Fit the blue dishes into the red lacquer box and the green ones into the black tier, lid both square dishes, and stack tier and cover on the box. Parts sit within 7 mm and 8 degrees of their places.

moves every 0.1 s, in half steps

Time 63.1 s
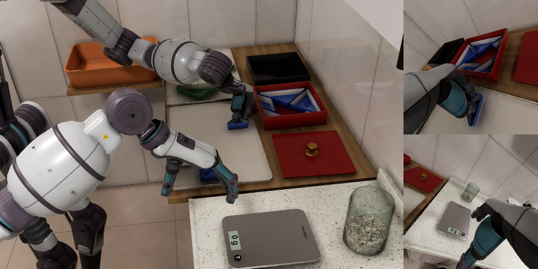C535 R485665425500600500599500490119t521486652i530630654m506630655e363654380 L519708562497600496439495421007t522456653i534430655m509429654e416662618

Lt499497500i500506500m500504500
Lt499496500m500504500
Lm500504500
Lt500497499i499502499m500500499
Lt501492497i499504498m500502498
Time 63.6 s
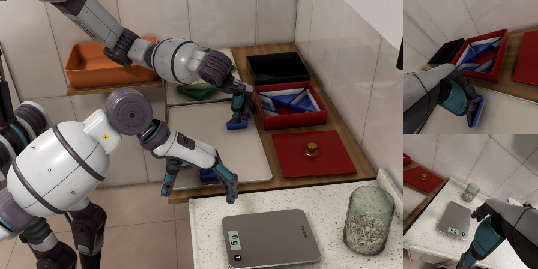C535 R485665425500600500599500490119t521486652i530630654m506630655e363654380 L519708562497600496439495421000t521454653i534435655m509432654e416662618

L500496500t502487495i498507497m499504497
L500478500500502500500m499506497
L504458501500504500500t502488496
L511438504500512500500e521474525
L519430507500522500500e525462536
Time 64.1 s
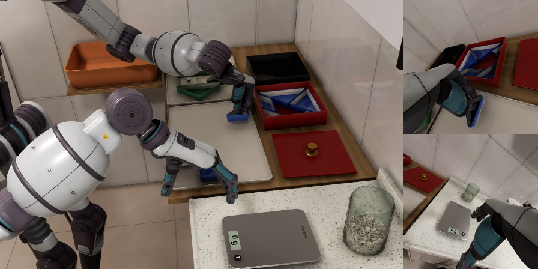C535 R485665425500600500599500490119t521486652i530630654m506630655e363654380 L520700562497600496435495424000t521453652i534435655m509433653e418660620

L533440512500536500500
L544462517500548500500
L548484520498556502500
L551494521498558500500
L551498521498560498500
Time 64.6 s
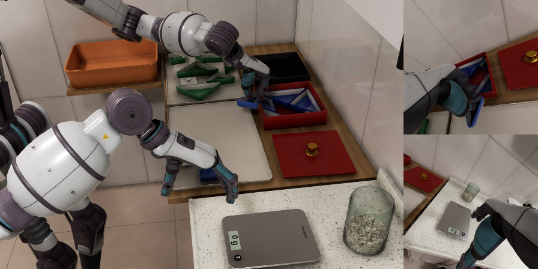C535 R485665425500600500599500490119t521486652i530630654m506630655e363653380 L532691566495600499407495462000t521453652i534435655m509433653e423647633

L551500521498560498500
L550500519496560499500e516440546
L550500519496558501500
L551502521498558500500
L553498521498560498500
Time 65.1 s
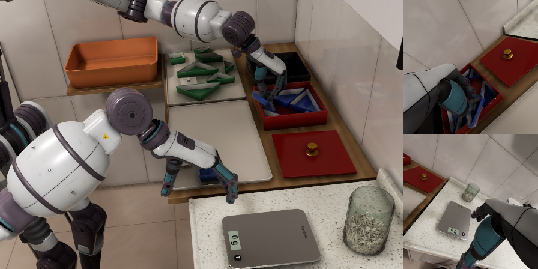C535 R485665425500600500599500490119t521486652i530630654m506630655e363654380 L545691571494600503401494516000t521453652i534435655m509433653e429633643

L551500521496560499500
L551500521496558499500
L546500520496552499500
L541500515498546498500
L528502511498532500500
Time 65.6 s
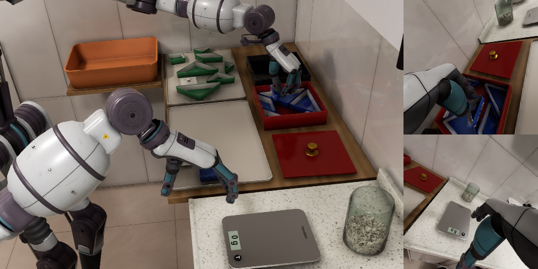C535 R485665425500600500599500490119t521486652i530630654m506630655e363654380 L557691575496600504419495559000t521453652i534435655m509433653e438625642

L518500507498520500500
L509500503
hold
L500500500500500500500
hold
hold
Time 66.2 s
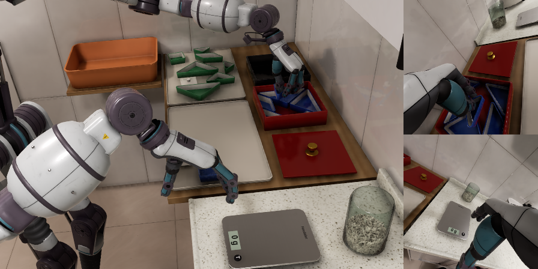C535 R485665425500600500599500490119t521486652i530630654m506630655e363654380 L558691576496600503423495564000t521453652i534435655m509433653e440626640

L500500502500494500500
L500500502500490500500
L502500500500488500500
L502502500500488500500
L500512498500492500500
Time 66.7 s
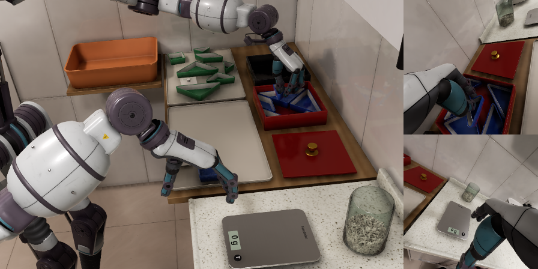C535 R485665425500600500599500490119t521486652i530630654m506630655e363654380 L559691576496600503418495557000t521453652i534435655m509433653e439626640

L500526500
L500540500
L500550500
L498552500
L498546500
